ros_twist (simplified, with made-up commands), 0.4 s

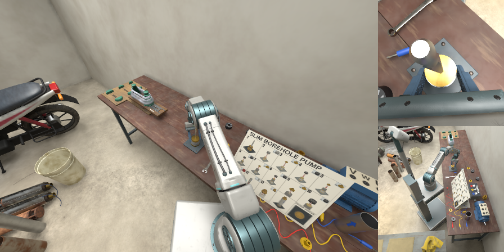R 584 151 51, -50 -15 -85, -28 96 0, 57. Base. Camera 2 155 794, 68 4 -73, 6 -100 0

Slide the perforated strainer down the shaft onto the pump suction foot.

twist: {linear: {x: 0.000, y: -0.002, z: 0.009}, angular: {x: 0.01, y: -0.02, z: 0.00}}
gripper: {position: 0.073}
cmd_vel: {linear: {x: 0.000, y: 0.000}, angular: {z: 0.000}}
